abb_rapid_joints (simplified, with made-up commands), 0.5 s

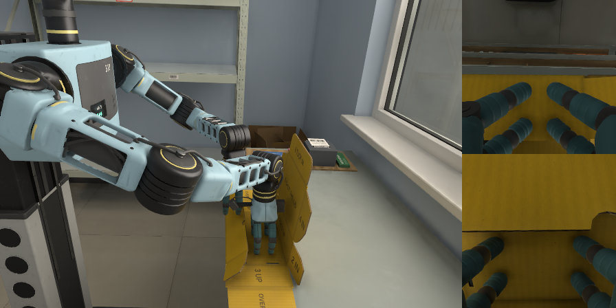R joints 65 12 -87 65 67 -76 -36, 512 -36 798, 3 0 -100, -2 100 0, 59, tips 18 -38 131, 19 37 131, -19 38 131, -19 -38 131. L joints 48 24 -68 96 52 -95 -27, 429 67 831, 0 0 -100, -2 100 0, 12, tips 19 14 131, 19 -14 131, -19 -14 131, -19 15 131. Torso joints 721. Base. Camera 411 -719 1331, 1 92 -38, 100 0 3
T_ROB_R: MoveAbsJ [64.7,11.5,-87.3,65.0,66.9,-76.5,-35.5], v10, fine, tool0;
T_ROB_R: g_MoveTo 59.1;
T_ROB_R: Set_thumb [18.3,-37.9,131.4];
T_ROB_R: Set_index [18.6,37.4,131.4];
T_ROB_R: Set_middle [-18.6,37.7,130.9];
T_ROB_R: Set_ring [-18.6,-38.0,131.1];
T_ROB_L: MoveAbsJ [47.5,24.5,-67.6,96.1,52.4,-95.0,-26.6], v10, fine, tool0;
T_ROB_L: g_MoveTo 12.2;
T_ROB_L: Set_thumb [18.6,14.2,131.1];
T_ROB_L: Set_index [18.6,-14.1,130.7];
T_ROB_L: Set_middle [-18.6,-13.7,130.6];
T_ROB_L: Set_ring [-18.6,15.1,130.6];
Set_torso [720.5];
Set_base [0.0,0.0,0.0];

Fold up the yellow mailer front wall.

T_ROB_R: MoveAbsJ [63.7,11.1,-88.1,63.9,66.0,-74.7,-36.0], v20, fine, tool0;
T_ROB_R: g_MoveTo 63.1;
T_ROB_R: Set_thumb [17.8,-37.1,132.1];
T_ROB_R: Set_index [18.6,41.9,132.9];
T_ROB_R: Set_middle [-18.6,37.8,131.0];
T_ROB_R: Set_ring [-18.6,-38.2,131.1];
T_ROB_L: MoveAbsJ [47.1,23.5,-68.3,92.2,51.5,-92.5,-28.5], v40, fine, tool0;
T_ROB_L: g_MoveTo 12.7;
T_ROB_L: Set_index [18.6,-14.4,130.8];
T_ROB_L: Set_middle [-18.6,-15.7,131.3];
T_ROB_L: Set_ring [-18.6,15.2,130.9];
Set_torso [718.6];
Set_base [0.3,-0.1,0.0];
